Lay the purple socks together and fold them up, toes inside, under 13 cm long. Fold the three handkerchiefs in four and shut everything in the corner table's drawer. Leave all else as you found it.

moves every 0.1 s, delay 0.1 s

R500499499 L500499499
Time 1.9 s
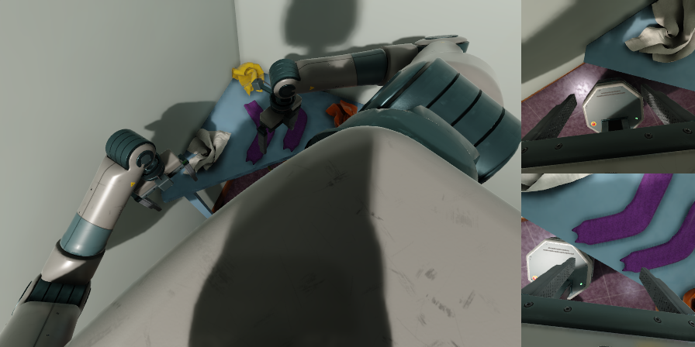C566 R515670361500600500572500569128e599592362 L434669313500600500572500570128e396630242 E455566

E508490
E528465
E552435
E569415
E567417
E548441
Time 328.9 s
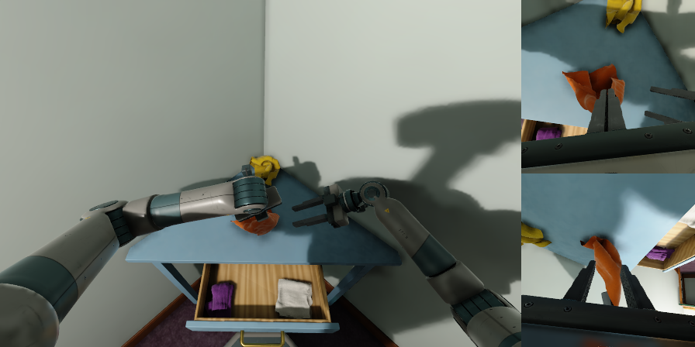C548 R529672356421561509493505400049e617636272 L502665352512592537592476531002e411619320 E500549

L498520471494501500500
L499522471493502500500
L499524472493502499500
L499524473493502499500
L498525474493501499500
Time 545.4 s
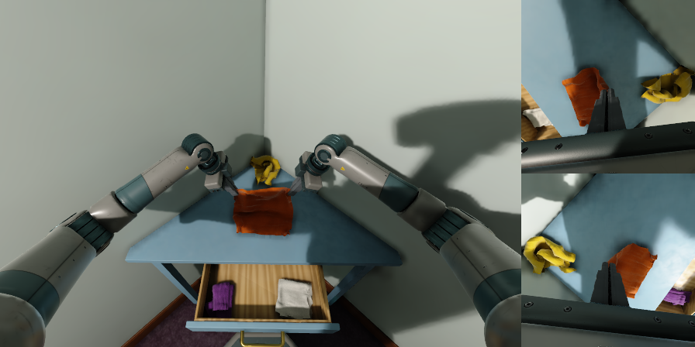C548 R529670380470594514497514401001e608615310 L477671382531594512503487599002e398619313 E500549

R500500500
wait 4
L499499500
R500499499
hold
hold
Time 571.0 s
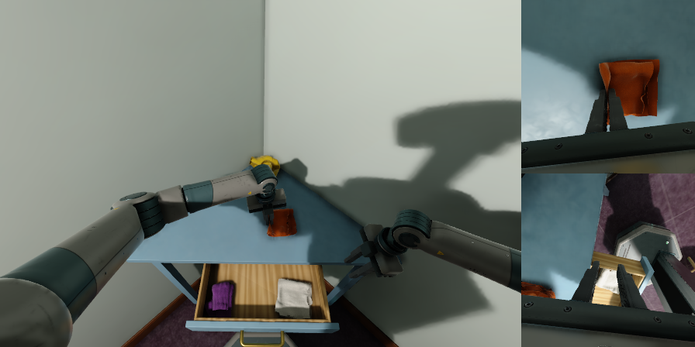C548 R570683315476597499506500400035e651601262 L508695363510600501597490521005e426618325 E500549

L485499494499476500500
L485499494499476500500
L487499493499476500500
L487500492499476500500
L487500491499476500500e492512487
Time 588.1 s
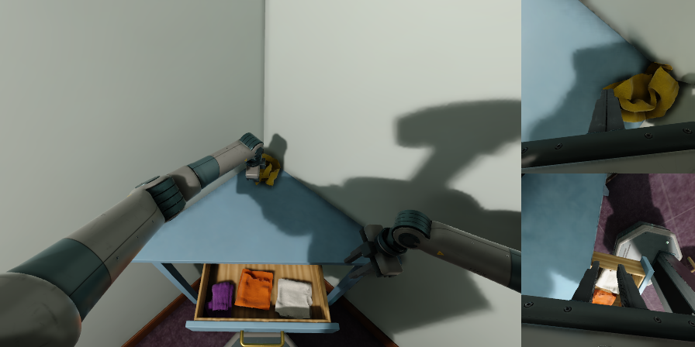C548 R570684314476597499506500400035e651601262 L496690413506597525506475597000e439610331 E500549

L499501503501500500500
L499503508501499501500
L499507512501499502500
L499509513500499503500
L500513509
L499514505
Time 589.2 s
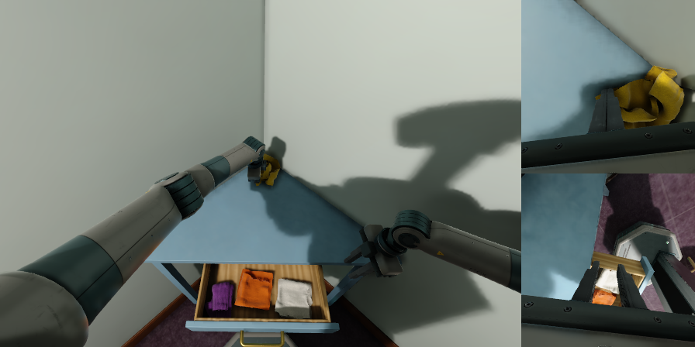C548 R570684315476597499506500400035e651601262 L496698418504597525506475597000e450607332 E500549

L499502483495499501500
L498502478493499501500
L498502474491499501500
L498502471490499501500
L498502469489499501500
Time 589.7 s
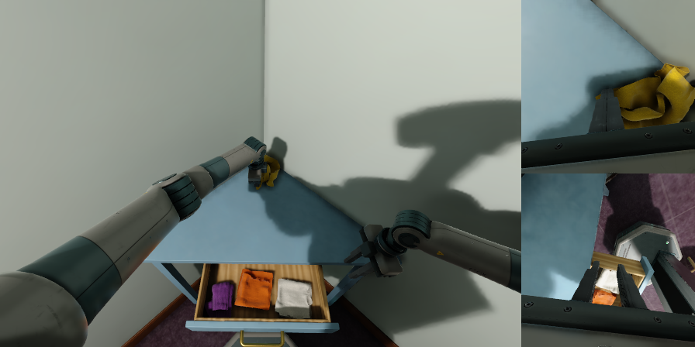C548 R570684315476597499506500400035e650601262 L496698411502599517505483598000e448608332 E500549

L498502469489499502500
L498502469489499501500
L498501472489500501500
L498501474490500501511
L498500477491500501500
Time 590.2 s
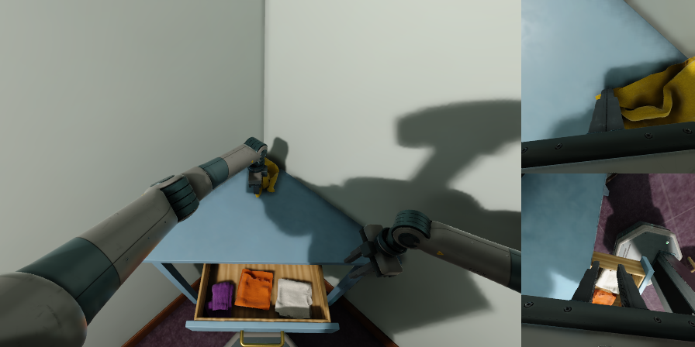C548 R570684315476597499506500400035e650601262 L496698401501600503505497600010e447609331 E500549

L498500479492500501522
L498499481492500500500
L498499483493500500511
L498499486494500500500
L498500488495500500500
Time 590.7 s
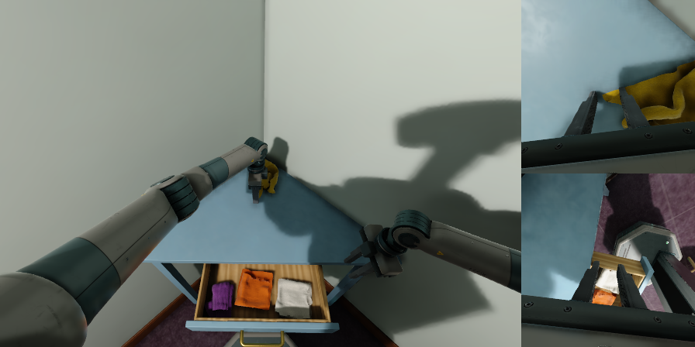C548 R570684315476597499506500400035e650601262 L496698394500600494505506600044e447609331 E500549

hold
hold
hold
hold
L499502497503498500500
L500502497507497500497
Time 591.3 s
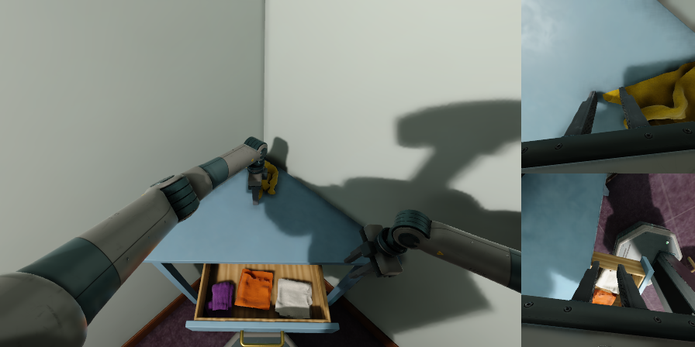C548 R570684315476597499506500400035e650601262 L496698393500600492505508600044e447609331 E500549

L500503497510496500497e481517489
L500503498511495500495
L500502499508496500500
L500501501505498500495
L499501502
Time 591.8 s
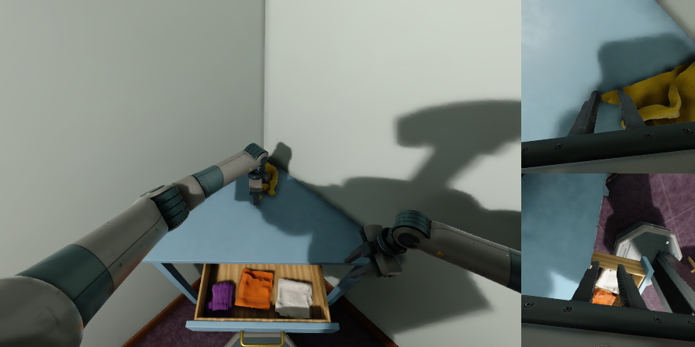C548 R570684315476597499506500400035e651601262 L496699393500600504499496600032e440615328 E500549

L500501502501500500494
L499501503
L499501503500500500495
L499501504
L499501503500500500495
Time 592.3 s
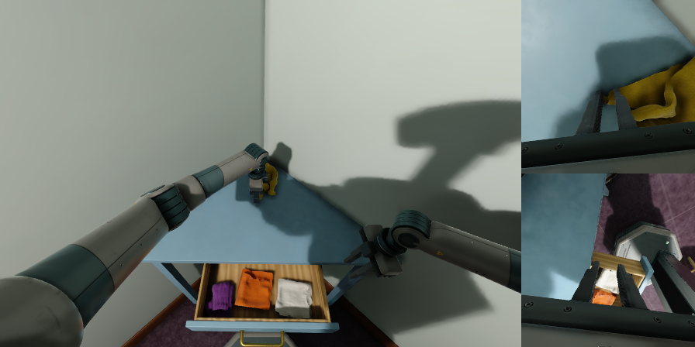C548 R570684315476597499506500400035e650602262 L496699395500600505500495600022e441614328 E500549

L499501503
L499501502500500500496
L498501503
L498501502500500500496
L498501503
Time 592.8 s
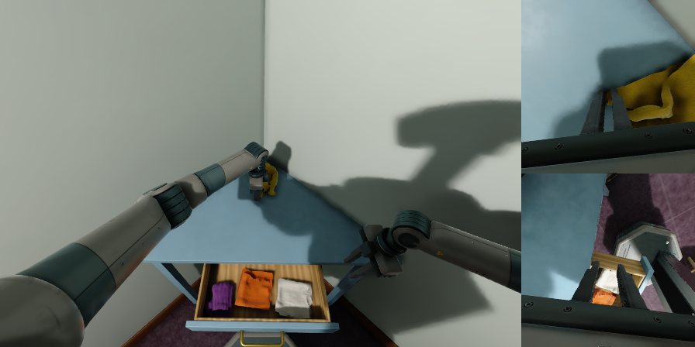C548 R570684315476597499506500400035e650601262 L496699396500600505500495600009e442613329 E500549

L498501502500499500497
L498502503
L499502503
L499502503500500500500
L499502502
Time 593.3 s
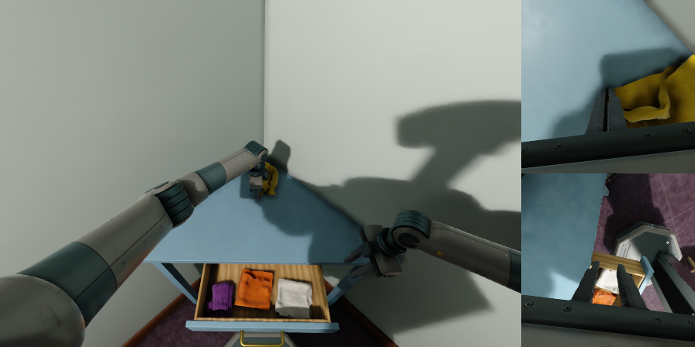C548 R570684315476597499506500400035e650602263 L496699398500600505499495600004e444612330 E500549

hold
L498502500
hold
L498501499
L498497498501501500500
L498492497502501499500
L499485494503502497495
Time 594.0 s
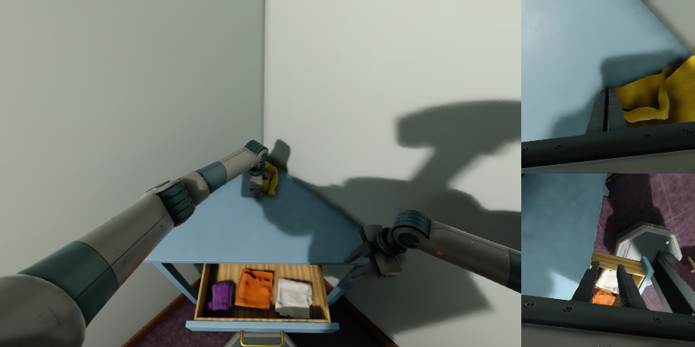C548 R570684315476597499506500400035e650601262 L496698398500600505500495600003e443612329 E500549

L500478492504503496500
L499476492504503496500
L499479493
L499486495502501498500
hold
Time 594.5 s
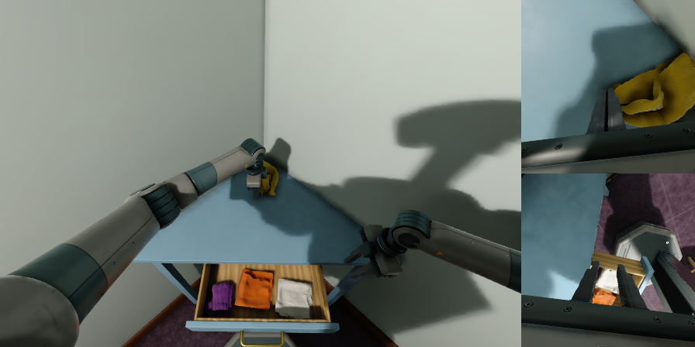C548 R570684315476597499506500400035e651601262 L496691396504599510502490599002e434613329 E500549

hold
hold
hold
R497498500500500501500 L500494497500501499500
R495497501500501502500 L500488495501501498500
R492495503500501505500 L501478492502501497500
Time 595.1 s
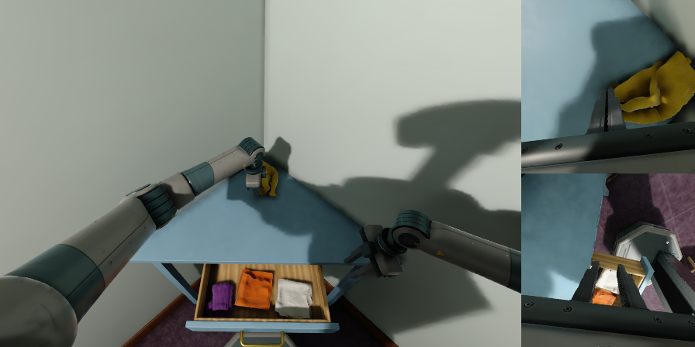C548 R570684315475597499506500400035e651601262 L496690395505599510503490599002e432613328 E500549

R488494504500502507500 L500469489502501496500
R484491506500503510500 L501460486503502496500e478499498
R480489508499503512500 L501454483503503495500
R476487511500504515500 L502452482503503495500
R473486512500505517500 L502453480503503495500
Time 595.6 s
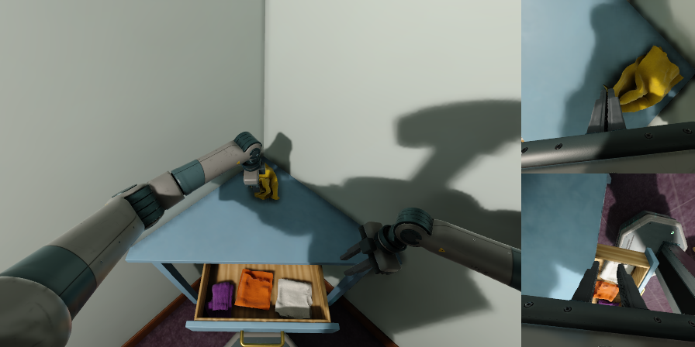C548 R565681317465594499503500400035e651601262 L497676391511598514505485599002e422613327 E500549

R471485513500505518500 L502454479504503495500
R469484514500505519500 L502456477504503496500
R468483514501505520500 L502456474505503496500
R467483515501506521500 L502456472505502496500
R466482516501506522500 L503457470505502496500e486498497
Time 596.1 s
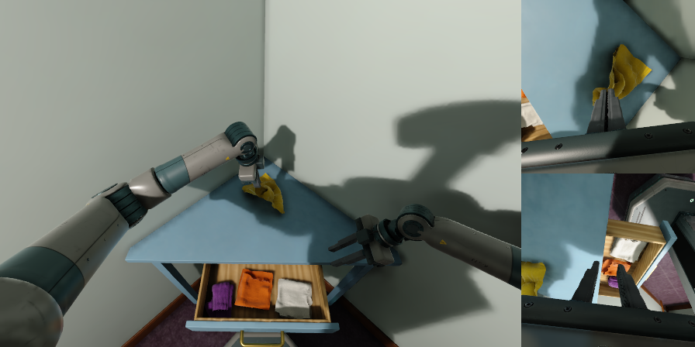C548 R554675323443582502496500400035e650603261 L498659382518597519507479598002e414611327 E500549

R466482515501506522497 L503458469505502497500e489498498
R466482516502506521500 L503460469505503497500
R467483515503506521500 L502463469505503497500
R469483515503506520500 L502465470505502497500
R470484514503506519500 L503467469505502496500
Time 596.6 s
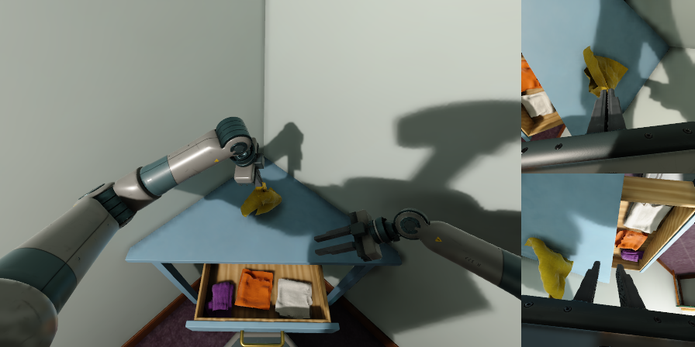C548 R541669329422562509488500401032e646610259 L499643371523594526509472595002e409610326 E500549

R473485513502506517500 L503468469505502496500
R475487511502505515500 L504469469506502496500e490486505
R478489509502504513500 L503471470505502497500e491484507
R481490508503503511500 L503474472505502497500e493485507
R486493505502503509500 L502480477503502498500e495488506
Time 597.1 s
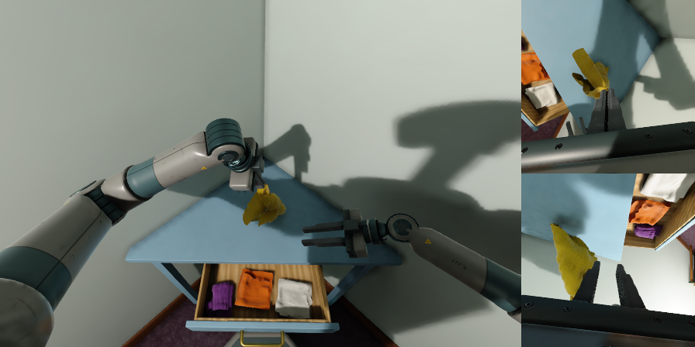C548 R532664334412544516482500402032e641618257 L501631360528591532510464593002e406606328 E500549

R490494504 L502485483503501498500e496489505
L501491489
L500495494
R498499500500500501500 L499498497
R499499499 L499499498500501500500
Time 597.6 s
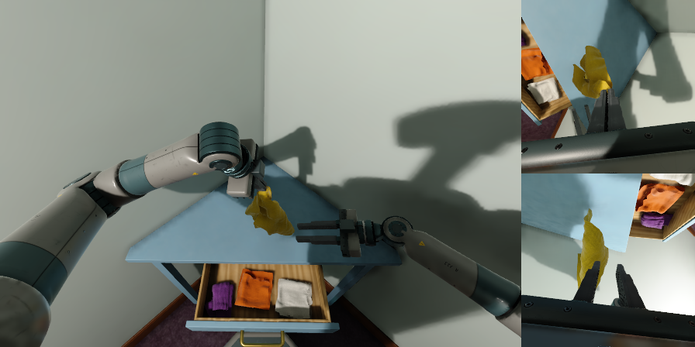C548 R529662336409538519480500402032e639621256 L502627354530589535510461592002e405603329 E500549

hold
L499499499
hold
hold
hold
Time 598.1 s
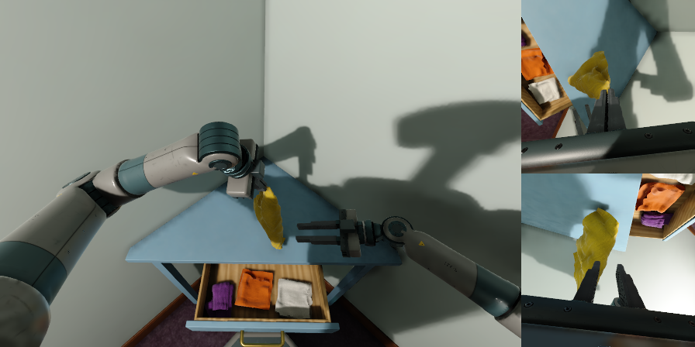C548 R529662336409537519480500402032e639621256 L502627354530589534511461592002e405603329 E500549

hold
R498499499 L499500499
hold
hold
L499499499
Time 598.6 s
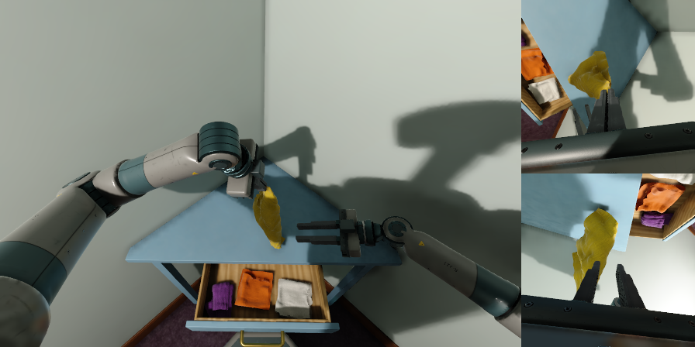C548 R528662336409537519480500402032e639621256 L502627354530589534511461592002e405603329 E500549

hold
hold
hold
hold
hold
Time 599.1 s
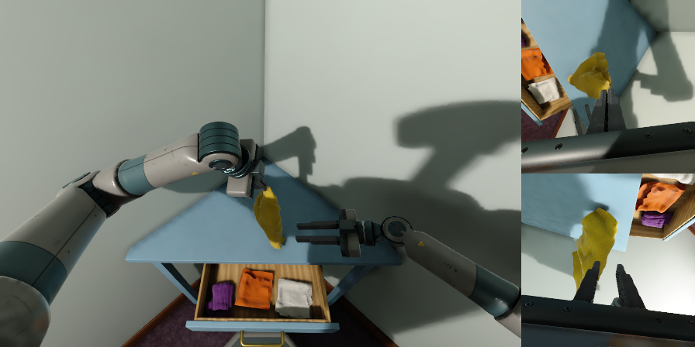C548 R528662336409537519480500402032e639621256 L502627354530589534511461592002e405603329 E500549

hold
hold
hold
hold
hold
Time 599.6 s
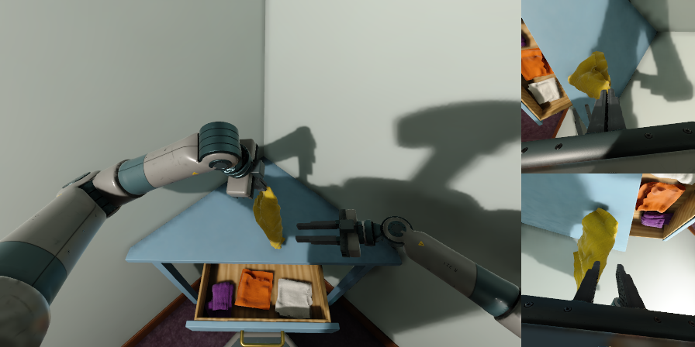C548 R528662336409537519480500402032e639621256 L502627354530589534511461592002e405603329 E500549

hold
hold
Le506512495
Le512521491
Le515526489
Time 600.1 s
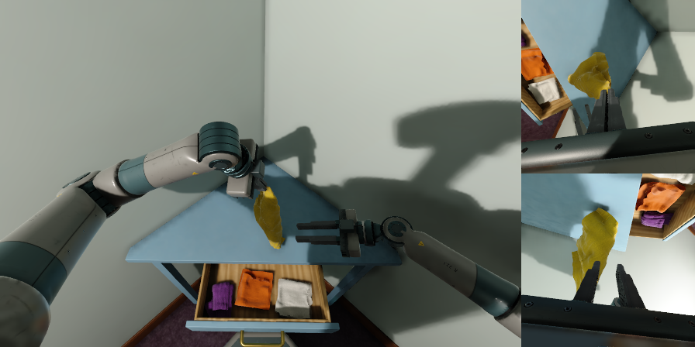C548 R528662336409537519480500402032e639621256 L502627354530589534511461592002e406605328 E500549

hold
hold
hold
hold
L500495499501500499500
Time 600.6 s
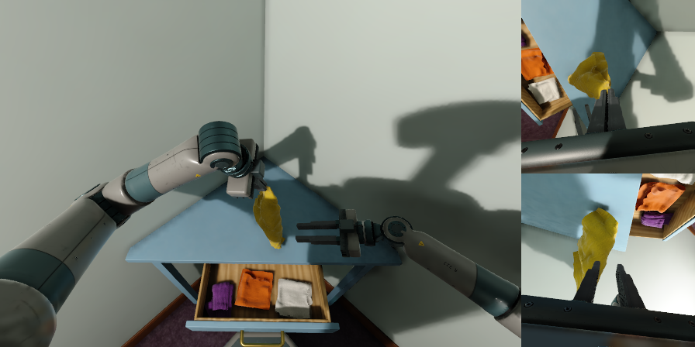C548 R528662336409537519480500402032e639621256 L502627354530589534511461592002e409610326 E500549

L501490500e496489506
L502482500502501497500e492479510
L503476501502501497500e488469515
L504472501502502496500e487465516
L504471502502502496500e490469514
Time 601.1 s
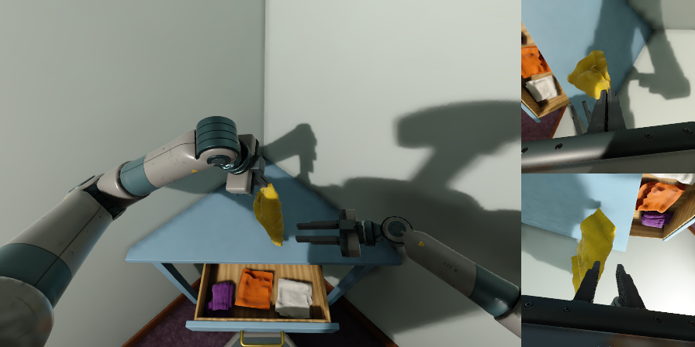C548 R528662336409537519480500402032e639621256 L503621355533587536511459591002e407602330 E500549

L504474501502502496500
L503480500502501496500
L501487500
hold
hold
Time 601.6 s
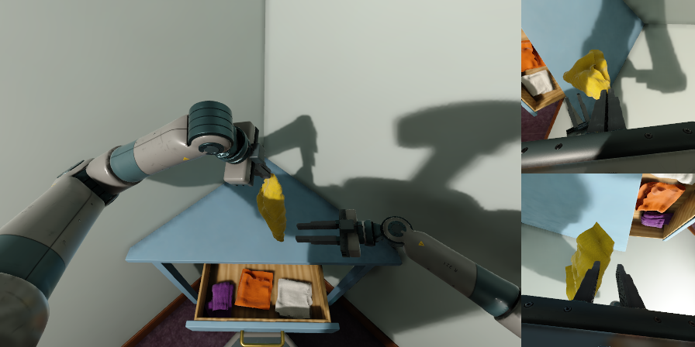C548 R528662336409537519480500402032e639621256 L504613355537585537510457590002e405597332 E500549

hold
hold
hold
hold
hold
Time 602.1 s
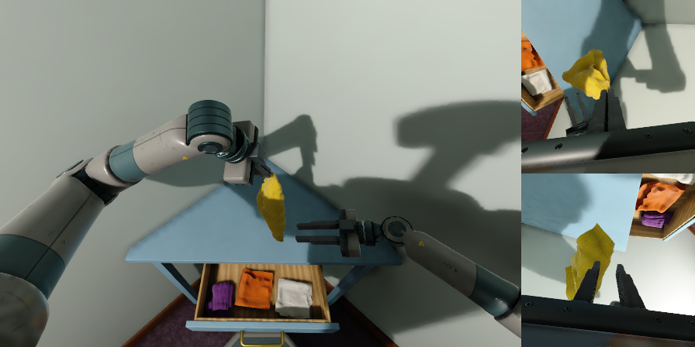C548 R528662336409537519480500402032e639621256 L504613356537585537510457590002e405597332 E500549

hold
hold
hold
hold
hold
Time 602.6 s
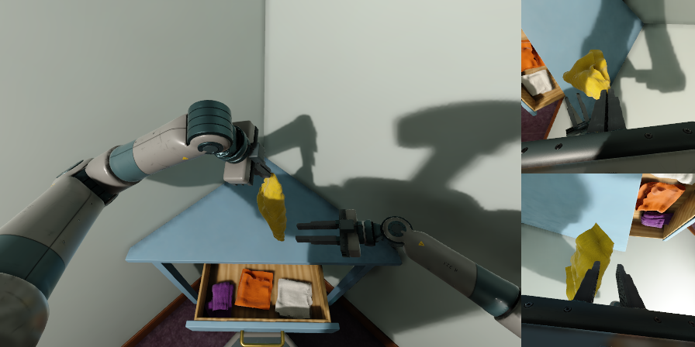C548 R528662336409537519480500402032e639621256 L504613356537585537510457590002e405597332 E500549

hold
hold
Le503504499
Le508513496
Le514523493
Le516524492
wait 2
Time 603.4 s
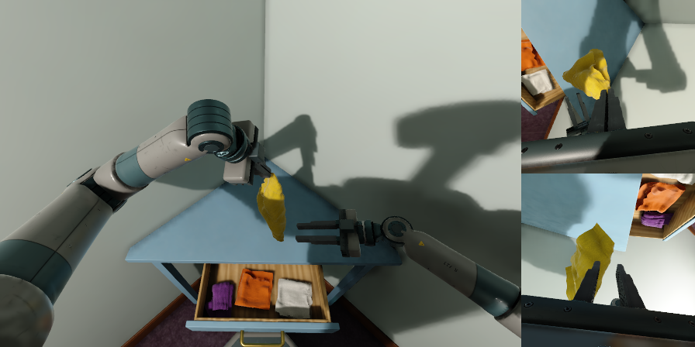C548 R528662336409537519480500402032e639621256 L504613355537585537510457590002e409603330 E500549

hold
hold
L499499498500502500500
L499499498500504500500e492493501
L499500497500507501500e486485503
L499501497500511501500
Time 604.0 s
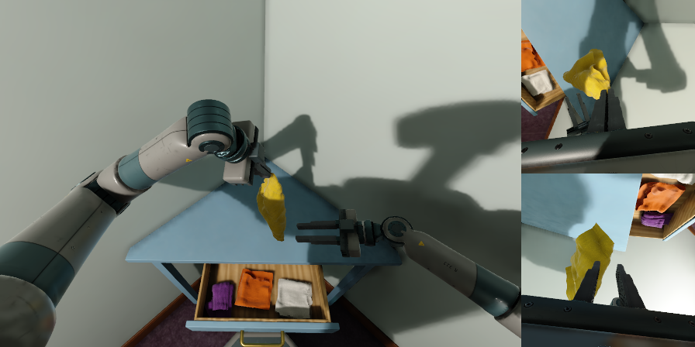C548 R528662336409537519480500402032e639621256 L504613355538585536512457589002e408602331 E500549

L499502496499515501500
L499503495498518501500
L500503494498521502500
L500504494498524502500
L500504493499526503500
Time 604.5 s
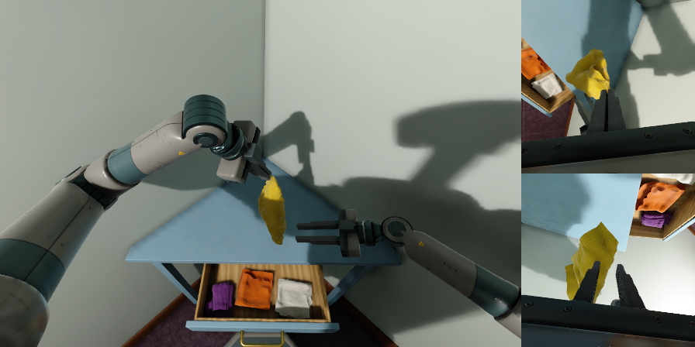C548 R528662336409537519480500402032e639621256 L505615354542587526532459585002e403599330 E500549

L500505493499526503500
L499504493499526503500
L499504493499526503500
L499504493499527503500
L500504493499527503500
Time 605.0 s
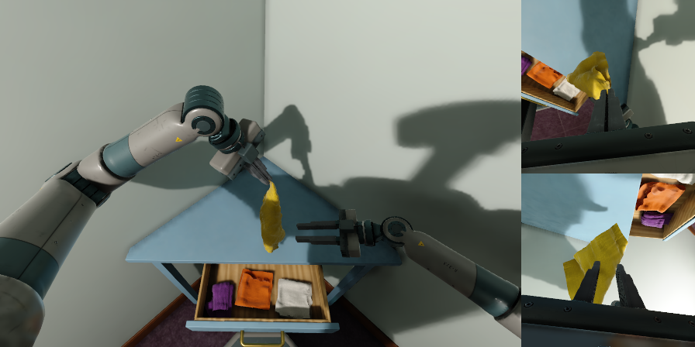C548 R528662336409537519480500402032e639621256 L505617352545589509561462569002e401596331 E500549

L500505493500527503500
L500505493500526503500
L500505493501526503500
L499504493501526503500
L500504493501526503500
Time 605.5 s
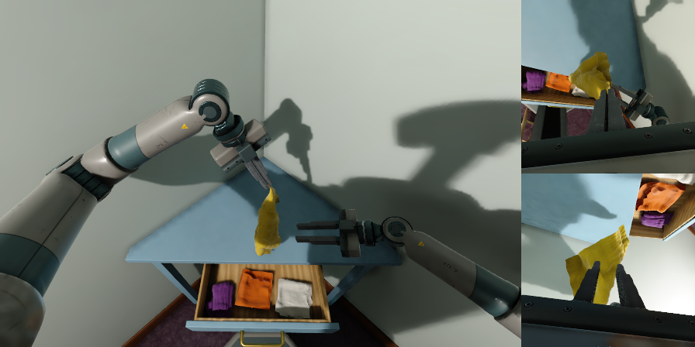C548 R528662336409537519480500402032e639621255 L505619350542591494583465543002e403593333 E500549

L500504493501526503500
L500504494501525503500
L499503494501523503500
L499503495501520502500
L499503495501517502500
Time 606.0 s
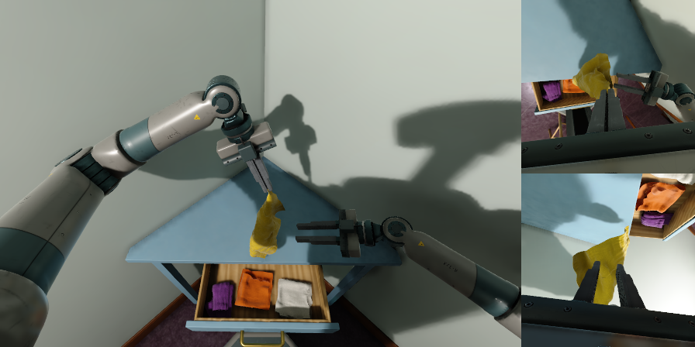C548 R528662336409537519480500402032e639621255 L505621348534592482594468512002e408590336 E500549

L499502496501513501500
L499501497501509501500
hold
hold
hold
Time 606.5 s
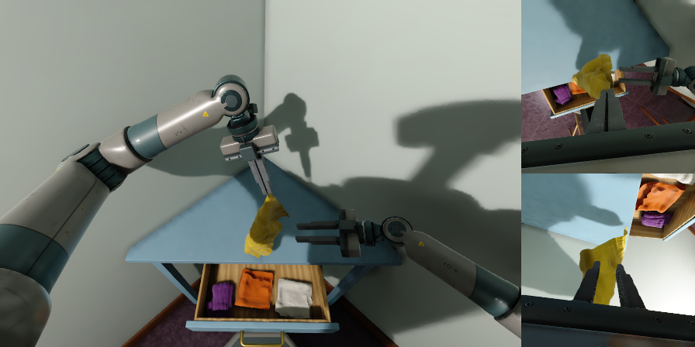C548 R528662336409537519480500402032e639621255 L505622347529593478595469498002e410589337 E500549

hold
R502499503500502498500
R504499507500503497503
R506499513500504496500
R506500517499504496500
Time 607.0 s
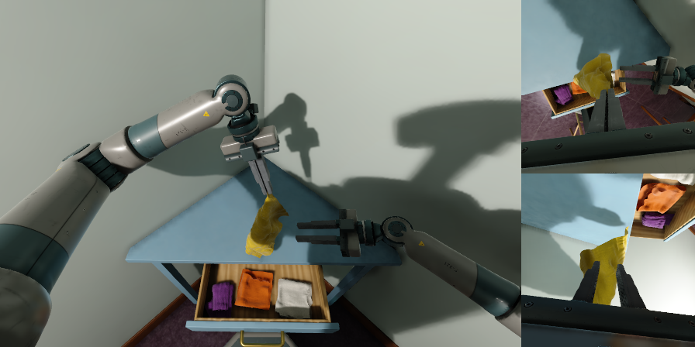C548 R529662337410539520478500402035e639620256 L505622347529593478595470498002e410589337 E500549

R504501521499503496500
R501501523
R498501524500501499500
R496501524
R495501520
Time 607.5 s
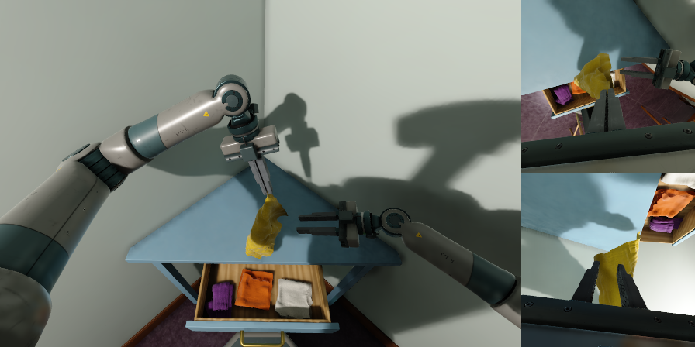C548 R531663346412542523475500403035e637621262 L505622347529593478595470498002e410589337 E500549

R495501516
hold
hold
R499499501
hold
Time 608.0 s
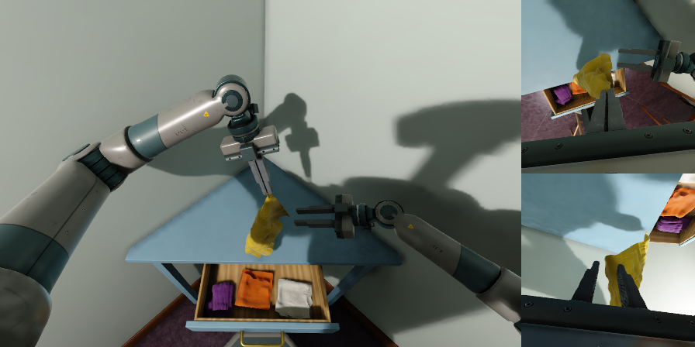C548 R530664351412542523475500403035e635622265 L505622346529593478595469498002e410589337 E500549

hold
R496501500
R492502501500500500497
R486505503
R481507504
R478508505
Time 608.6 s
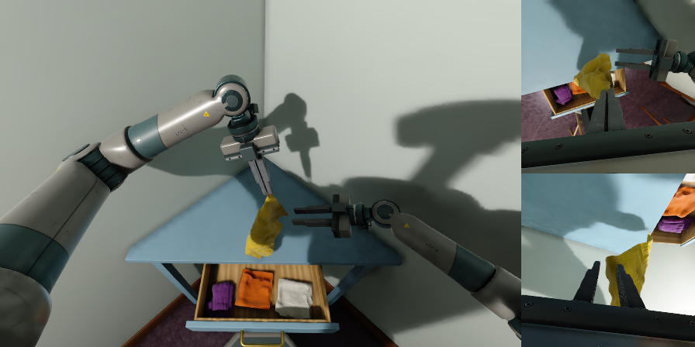C548 R527665352412542523475500403032e633624267 L505622347529593478595470498002e410589337 E500549

R477508506500500499496
R481507505
R484506504
hold
hold
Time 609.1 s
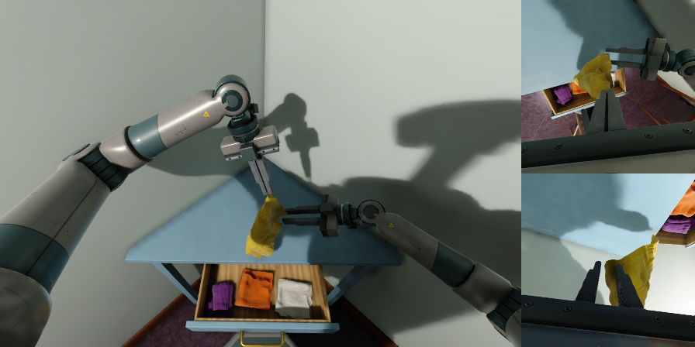C548 R520668354412542523475500403028e628627270 L505622346529593478595469498002e410589337 E500549

hold
R499499499501500500494
hold
hold
R499499499500500500500
hold
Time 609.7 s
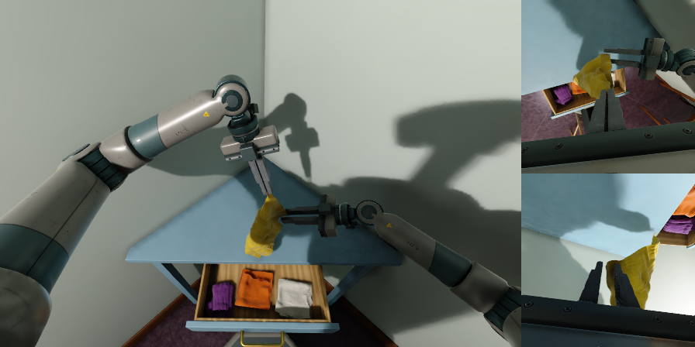C548 R519668354412542523475500403022e628627270 L505622346529593478595469498002e410589337 E500549

R499499499500500500491
hold
hold
hold
R499499499500500500494
hold
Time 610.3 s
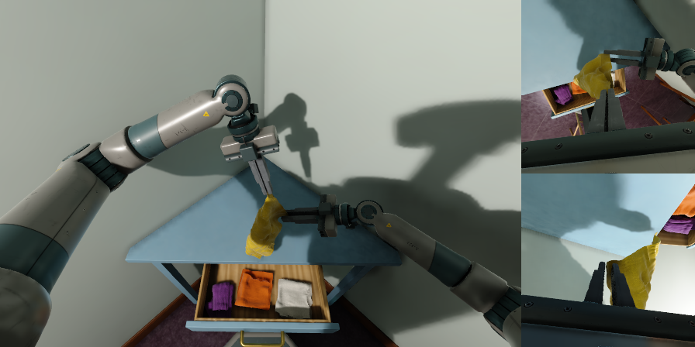C548 R519668354412542523475500403004e628628270 L505622346529593478595469498002e410589337 E500549

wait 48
R499499499500500500495
hold
hold
hold
hold
hold
hold
hold
R500497498500500499500
R503494497500499497500
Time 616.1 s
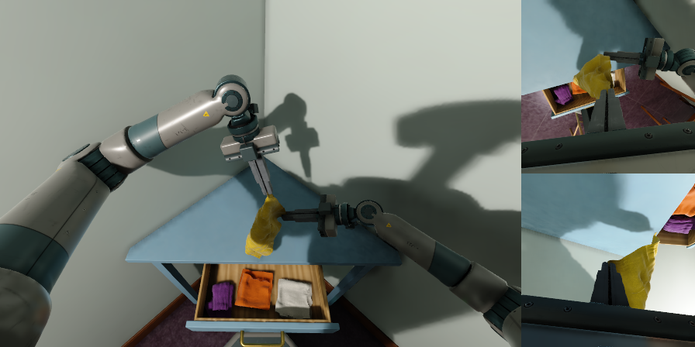C548 R519668354412542523475500403001e628628270 L505622346529593478595469498002e410589337 E500549

R506490495500498495500
R509485492501497492500
R511484491501496491500
R510485491501497491500
R507488494500497493500
